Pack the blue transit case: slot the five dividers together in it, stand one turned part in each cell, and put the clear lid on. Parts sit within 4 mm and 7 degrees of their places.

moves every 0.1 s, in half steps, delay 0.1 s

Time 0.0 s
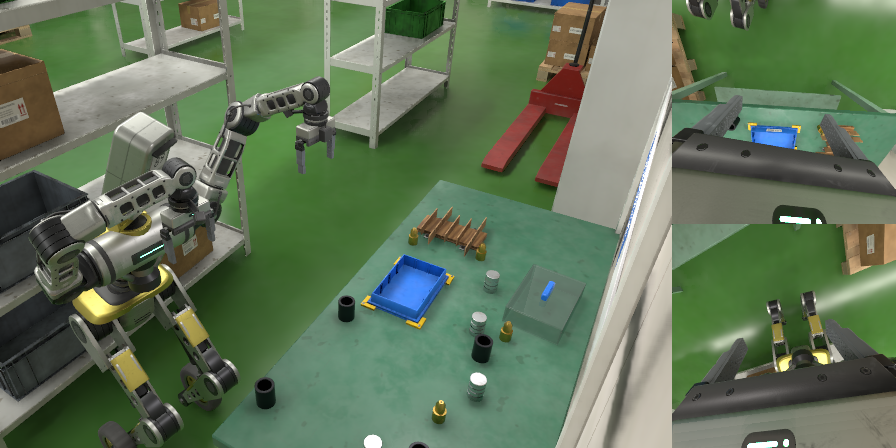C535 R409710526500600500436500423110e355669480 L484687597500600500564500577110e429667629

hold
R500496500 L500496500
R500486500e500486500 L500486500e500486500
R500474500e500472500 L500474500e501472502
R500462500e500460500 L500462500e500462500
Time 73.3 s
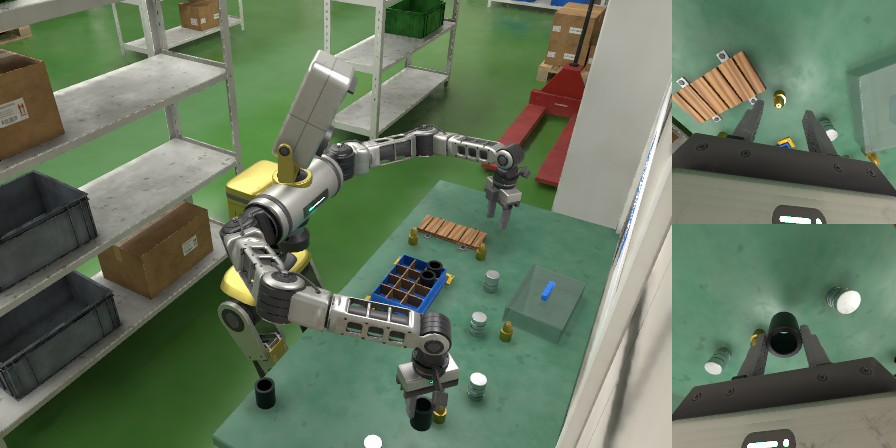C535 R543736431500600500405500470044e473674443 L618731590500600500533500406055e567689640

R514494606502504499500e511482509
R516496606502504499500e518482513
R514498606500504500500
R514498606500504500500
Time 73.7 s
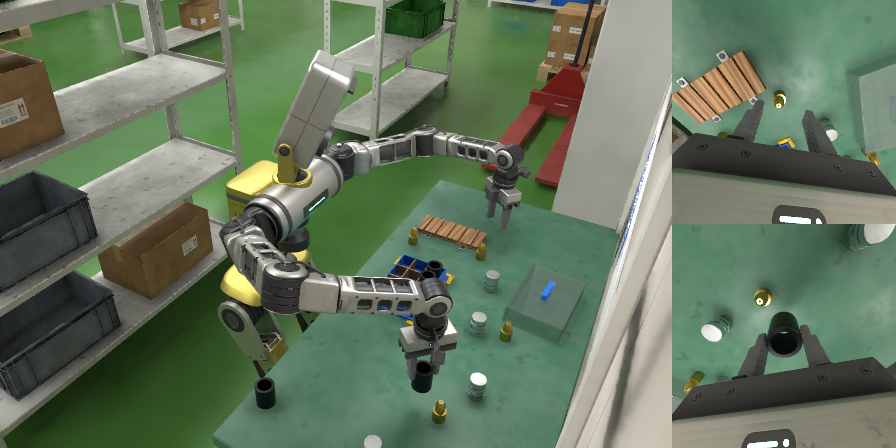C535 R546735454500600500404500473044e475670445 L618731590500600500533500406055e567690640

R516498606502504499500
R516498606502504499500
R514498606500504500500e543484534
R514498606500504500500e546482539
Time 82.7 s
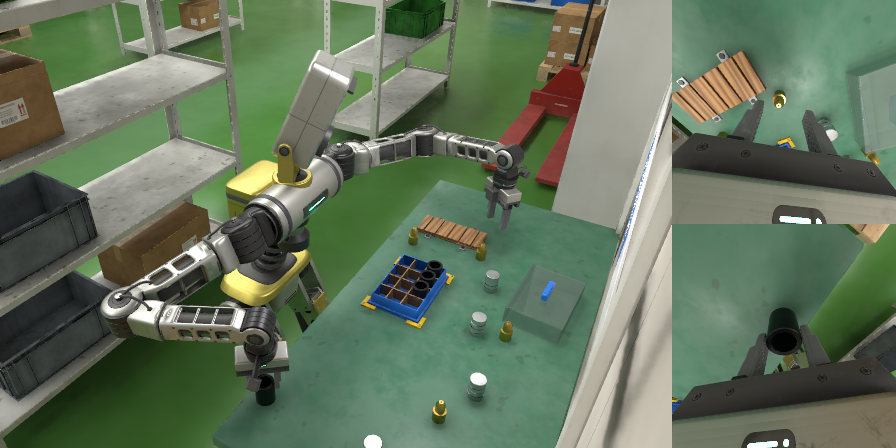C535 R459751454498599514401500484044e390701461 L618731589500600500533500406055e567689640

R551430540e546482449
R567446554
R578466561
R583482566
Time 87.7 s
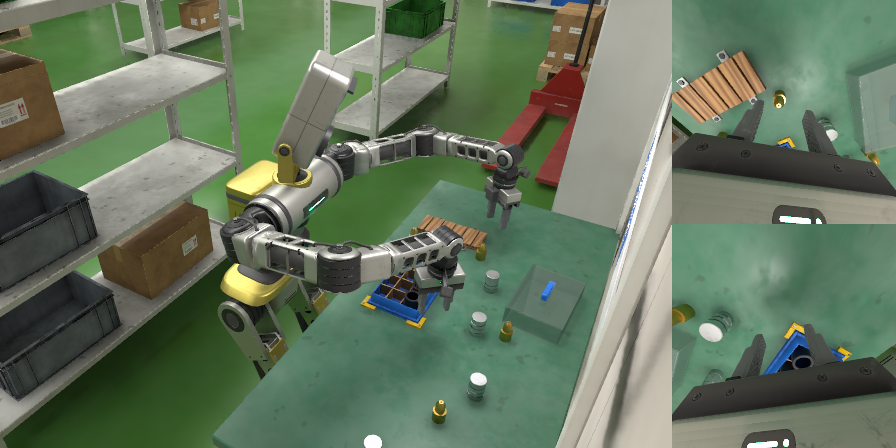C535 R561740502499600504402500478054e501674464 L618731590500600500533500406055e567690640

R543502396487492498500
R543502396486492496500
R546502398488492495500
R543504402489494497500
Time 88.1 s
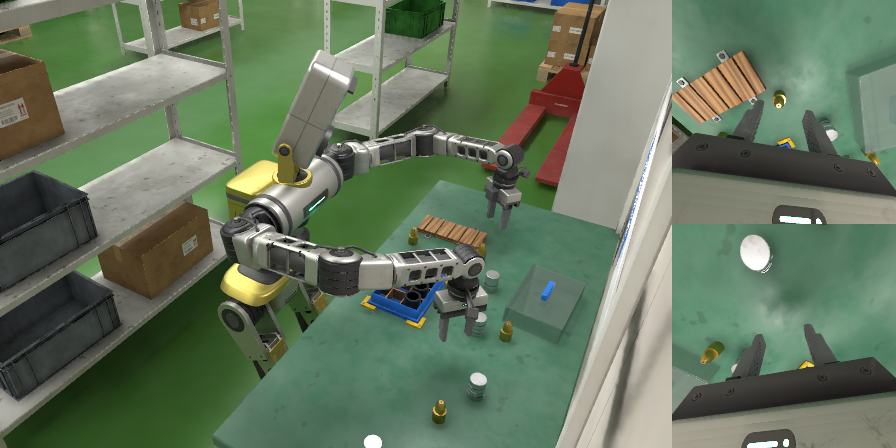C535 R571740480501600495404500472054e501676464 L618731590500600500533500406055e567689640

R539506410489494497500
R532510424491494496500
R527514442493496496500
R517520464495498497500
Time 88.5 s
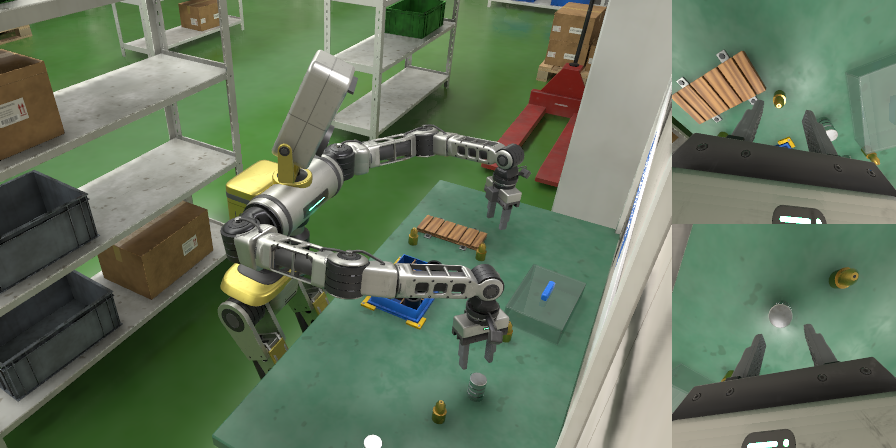C535 R579741462504599488405500468054e504680467 L618731590500600500533500406055e567689640

R508522485
R503518497
hold
R501502502
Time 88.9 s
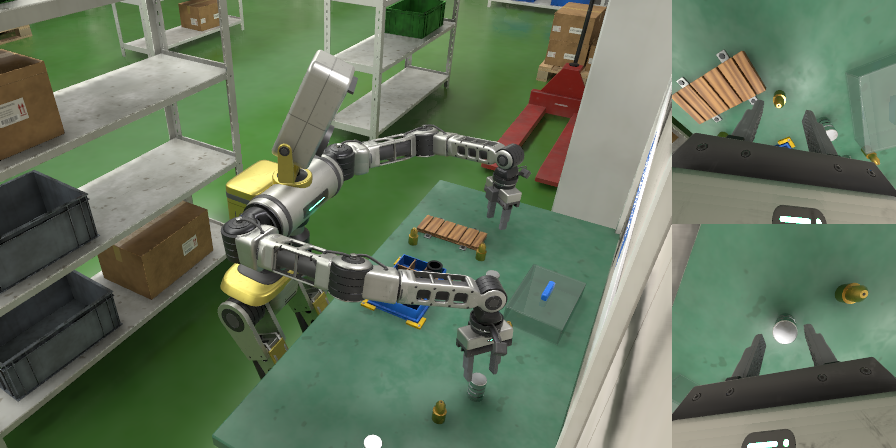C535 R581745458505599487405500468054e506684469 L618731590500600500533500406055e567689640

hold
hold
R500514500
R498528501
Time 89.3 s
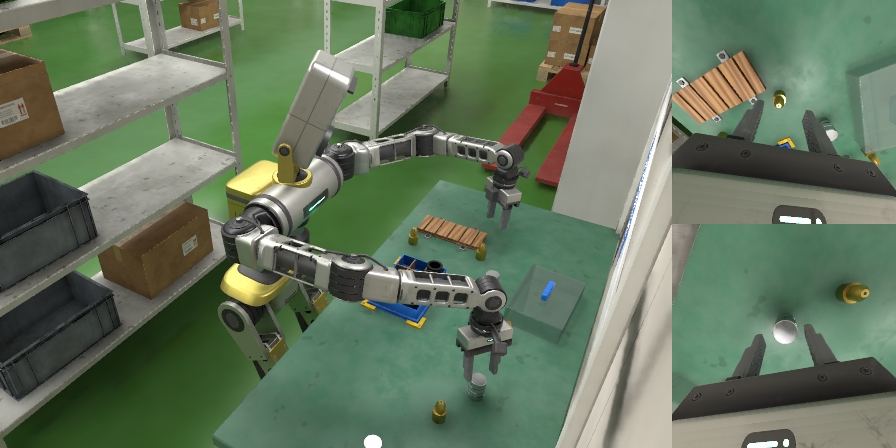C535 R581746459505599487405500468054e506684469 L618731590500600500533500406055e567689640

R498536501
R500536500
R500522500
R500508500
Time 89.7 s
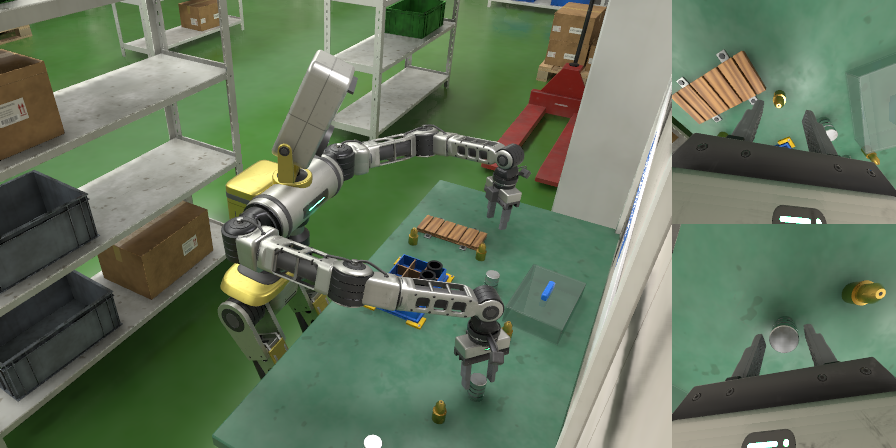C535 R580753459505599487405500468054e506687469 L618731590500600500533500406055e567689640

hold
hold
R500500500500500500460
R500500500500500500460
R500500500500500500460
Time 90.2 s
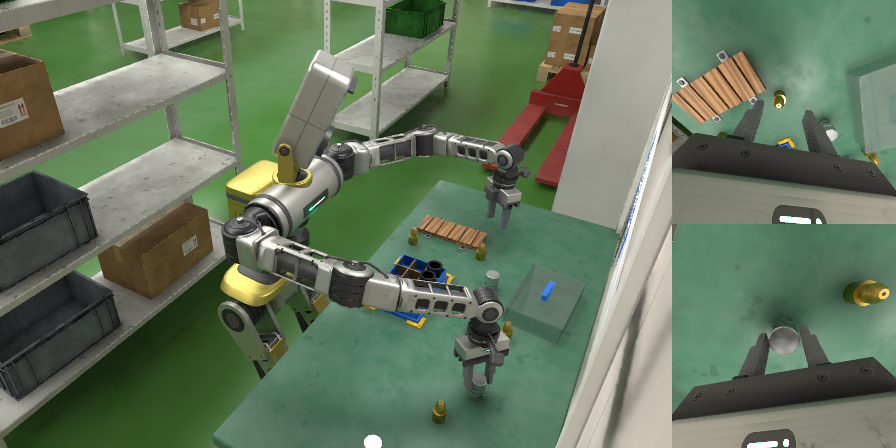C535 R580753459505599487405500468043e506688469 L618731590500600500533500406055e567689640

R500500500500500500490
R501484502500500500490
R498454507500498500490
R491430521
R482424545500496500500
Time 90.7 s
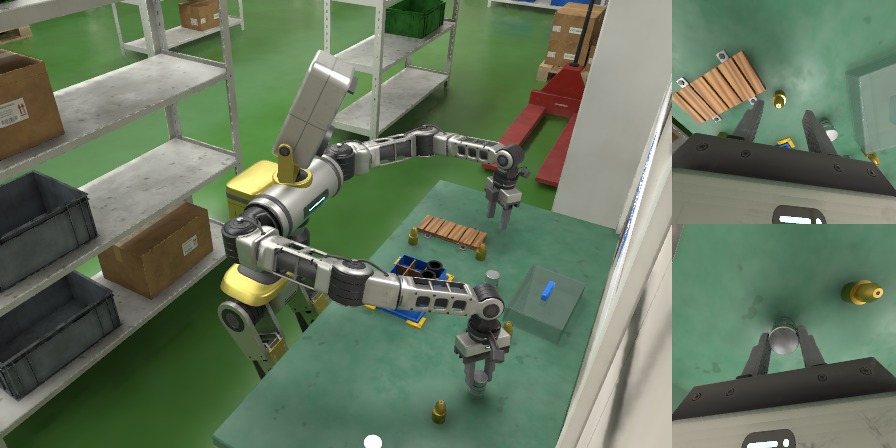C535 R580749459505599487406500467037e506685468 L618731589500600500533500406055e567689640

R474438568500494500500
R468456584501494502500e483452492
R465474595501494502500
R462486600
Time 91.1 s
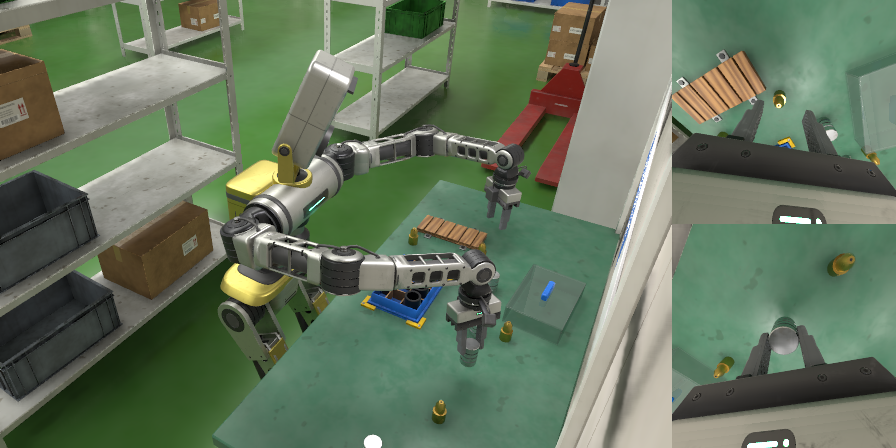C535 R576737470506599487407501464037e502675465 L618731590500600500533500406055e567689640

R462496600500496500500
R462498598500494500500
R462500600500494500500
R462498600500494500500
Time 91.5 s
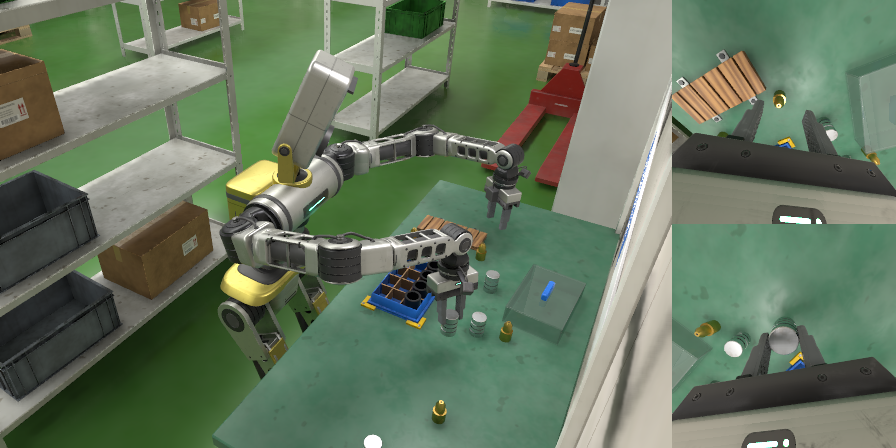C535 R567735494506599487408500460037e501670466 L618731590500600500533500406055e567689640

R462498600501494502500
R462500600502494501500
R462500600502494499500e520484542
R462500600500494500500
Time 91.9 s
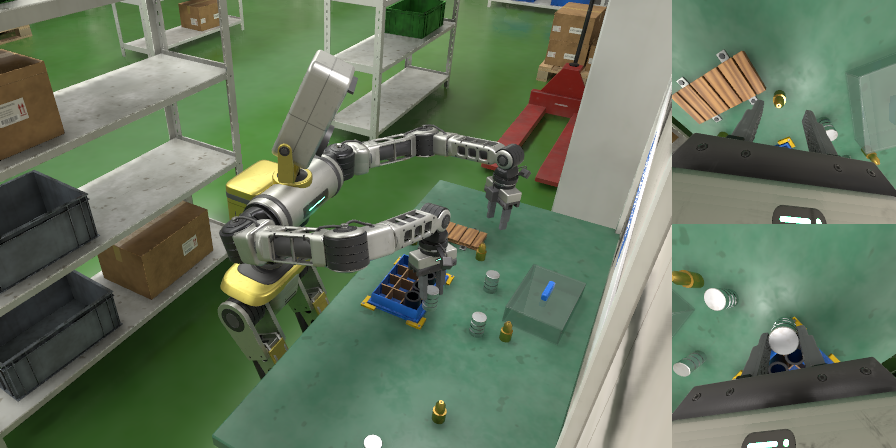C535 R558735516506599487410500456037e505667473 L618731590500600500533500406055e567689640

R463502596500496500500
R466504587500496500500
R472508570500496500500
R478514554
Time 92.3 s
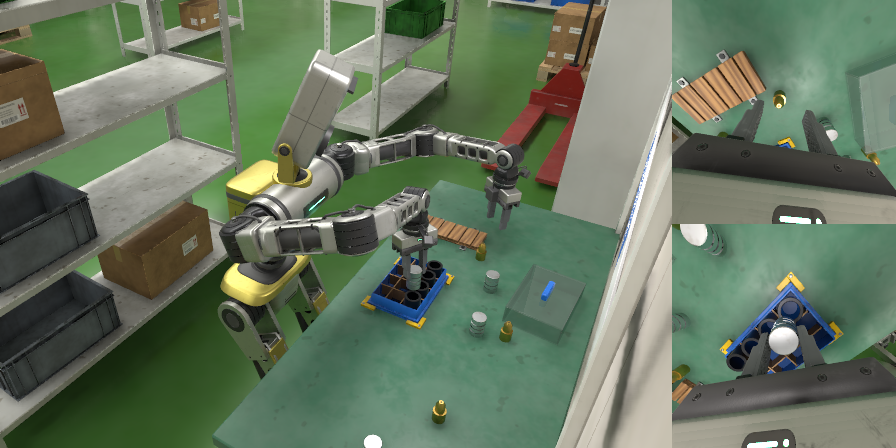C535 R550735536507599487412500453037e509664484 L618731590500600500533500406055e567689640

R487518535502498499500
R494522516
R499518502
hold
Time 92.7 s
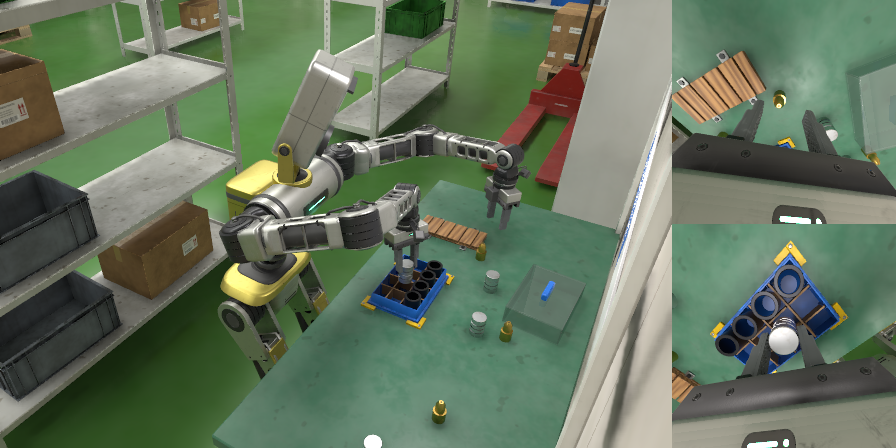C535 R547739544507599488412500452037e512666489 L618731590500600500533500406055e567689640

hold
R500500500
hold
R500506500
R500518500
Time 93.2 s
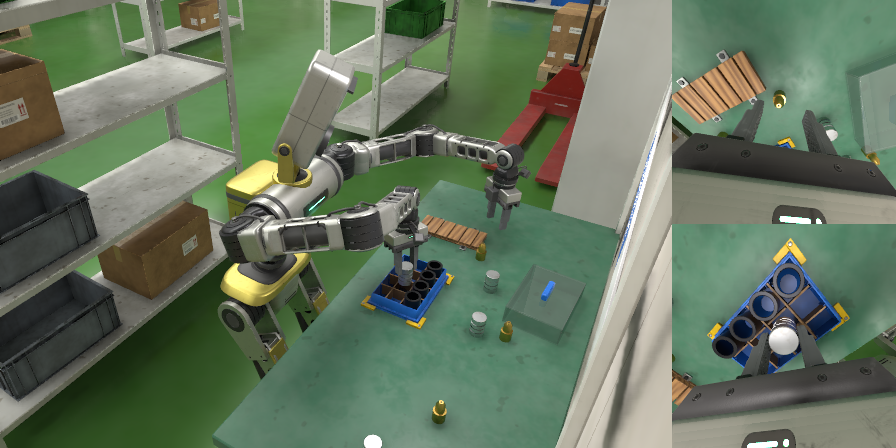C535 R547740544507599488412500452037e512667489 L618731590500600500533500406055e567689640

R501532502
R501542502
R500542500
R500536500
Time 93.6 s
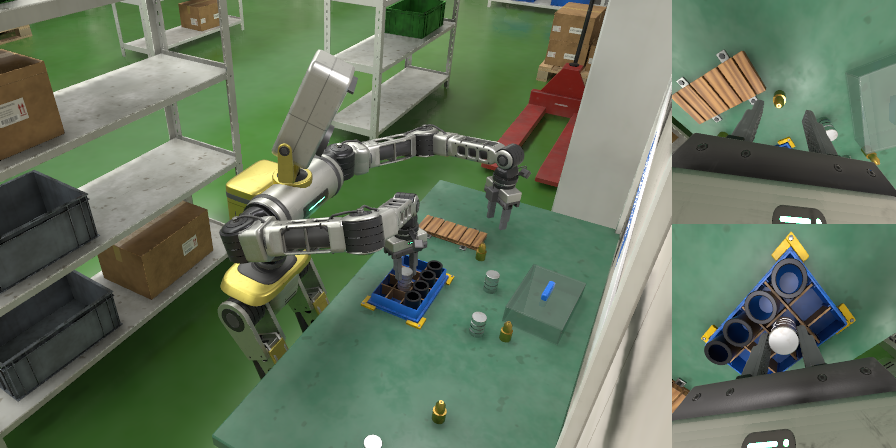C535 R547747544507599488412500452037e513670489 L618731590500600500533500406055e567689640

R498524501
R500510500
hold
hold
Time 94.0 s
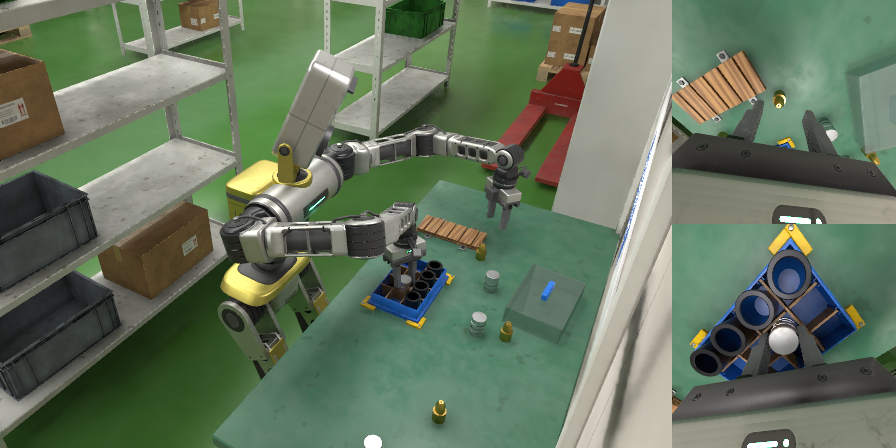C535 R547752544507599488412500452037e514673490 L618731590500600500533500406055e567689640

R500500500500500500517
hold
hold
hold
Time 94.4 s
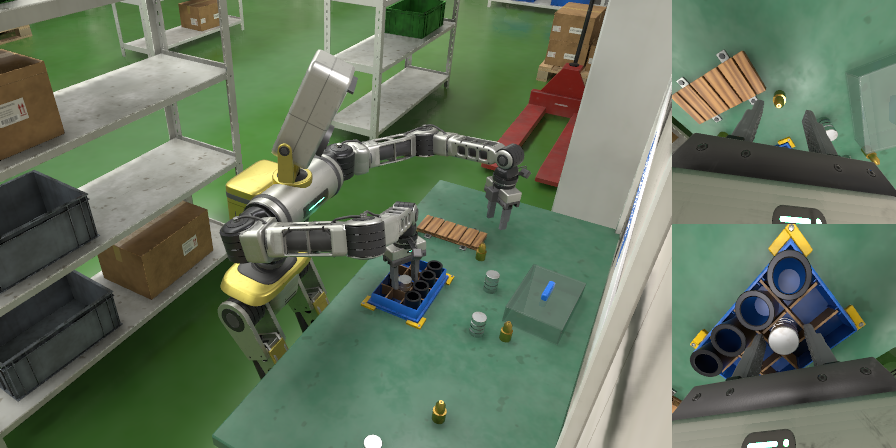C535 R547752544507599488412500452054e514673490 L618731590500600500533500406055e567689640

R499484498
R499454496
R493442475
R485450440501502502500e468466445
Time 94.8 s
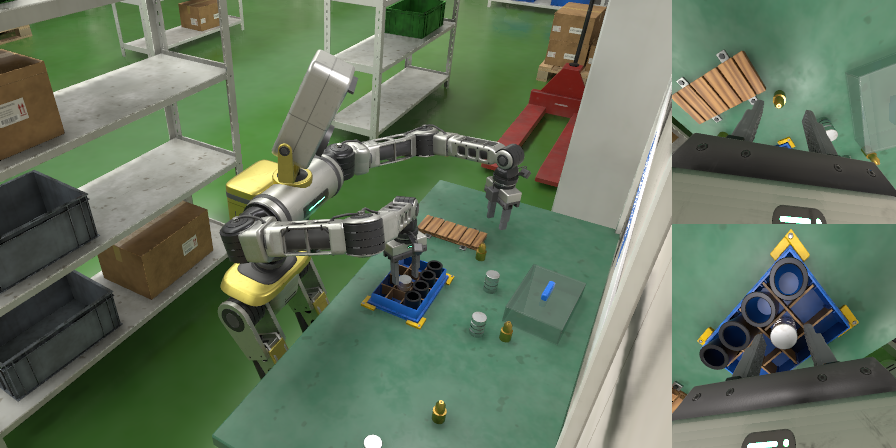C535 R547746543507599488413501451054e513671489 L618731590500600500533500406055e567689640

R481468412502504501500e455472423
R477482398503504503500
R474492395503504503500
R476498395502504501500
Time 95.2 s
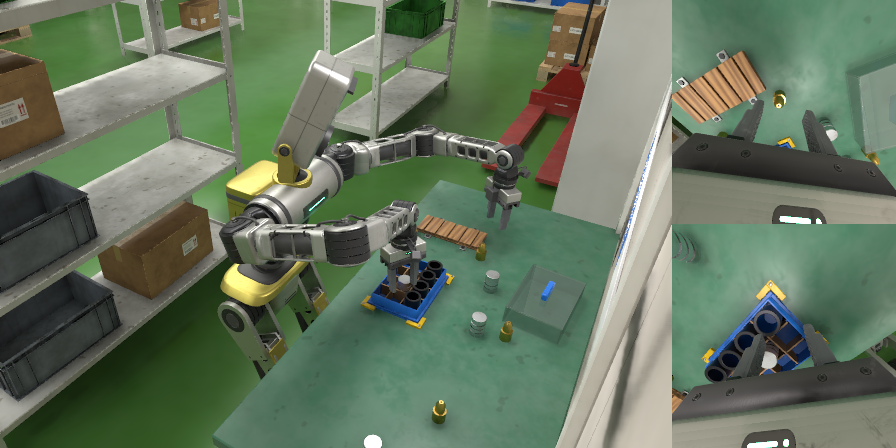C535 R542740524505599490411500454054e504665474 L618731590500600500533500406055e567690640

R477500396502504501500
R475500397502504501500
R476500395501504502500e426502438
R476500395501504504500
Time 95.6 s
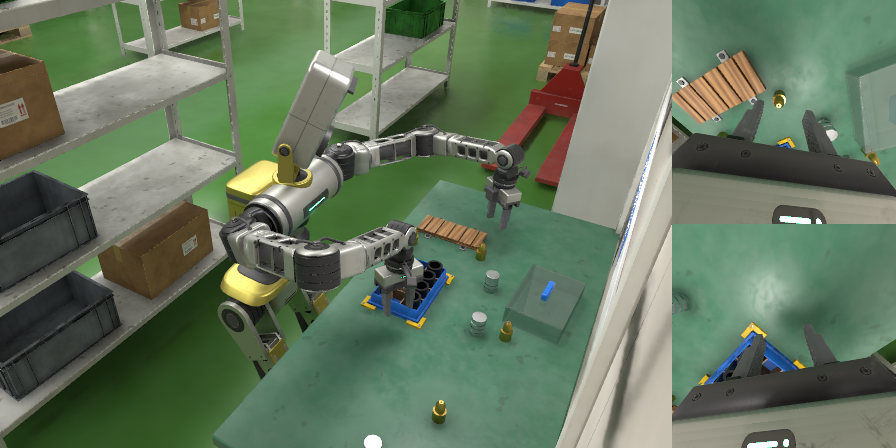C535 R537740502505600492410501456054e490666456 L618731590500600500533500406055e567690640

R477500396503506503500
R476502395502506501500
R474502395502504501500
R475500397502504501500
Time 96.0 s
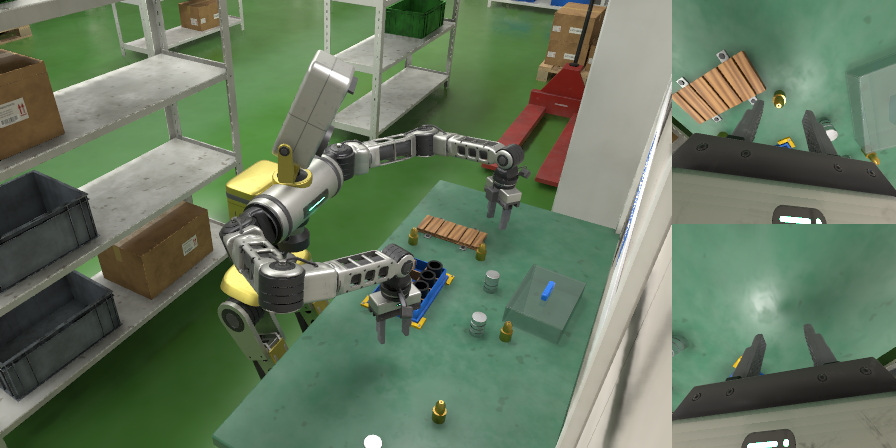C535 R533740482503600494409500459054e473669445 L618731590500600500533500406055e567690640

R477500396502504501500e436510479
R476500395501504502500
R476498395501504502500
R477500396502504501500
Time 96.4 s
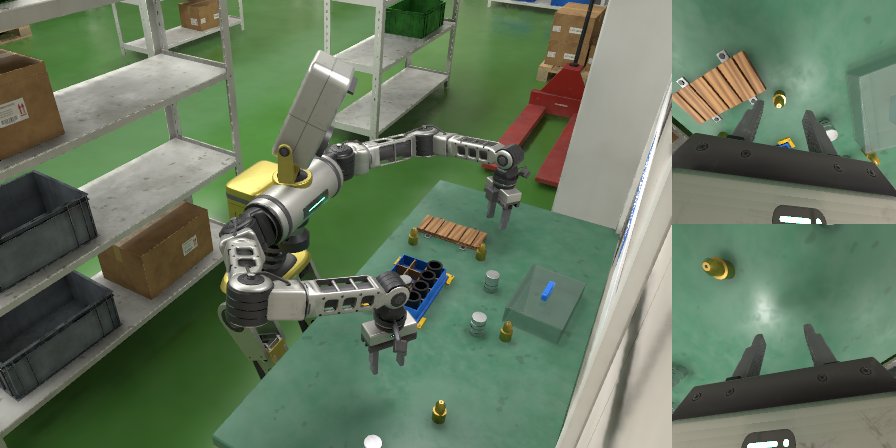C535 R527740456502600496407500462054e459672440 L618731590500600500533500406055e567690640

R475502397502504501500
R475502397502506501500
R478502400502504501500
R480504408502504501500e491504498
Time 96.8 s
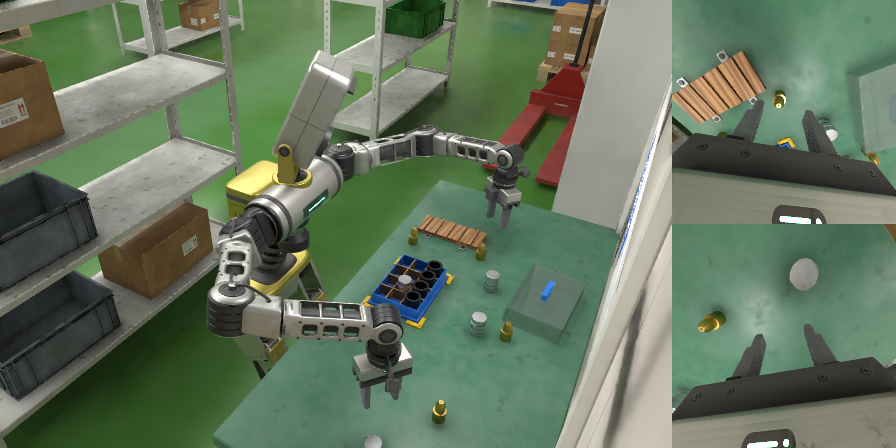C535 R522740434501600499406500466054e450676437 L618731590500600500533500406055e567690640

R482508424
R486514444501502502500
R491520463
R498524484
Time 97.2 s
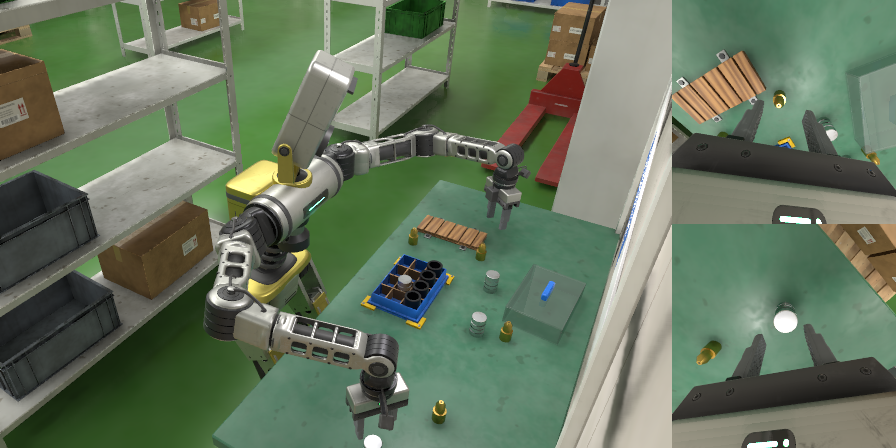C535 R518742420500600500406500467054e449678437 L618731590500600500533500406055e567690640

R501518498
R501510502
hold
hold
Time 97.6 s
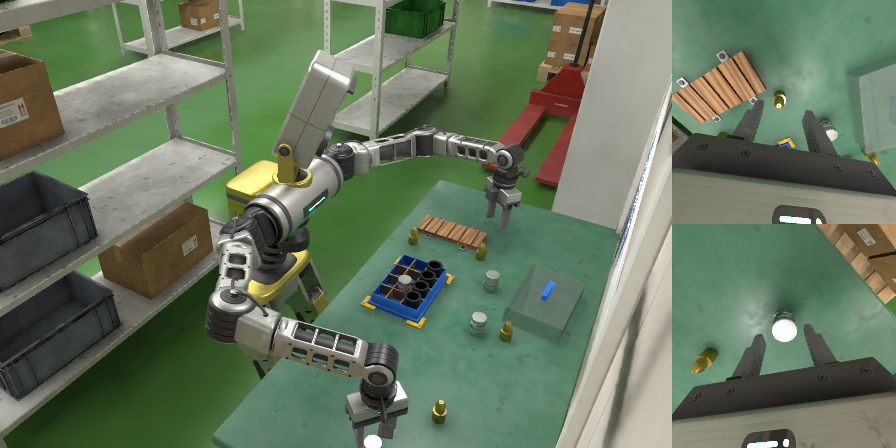C535 R518746418500600500406500467054e450679437 L618731590500600500533500406055e567690640

hold
R500512500
R498526501
R498536501
R500536500
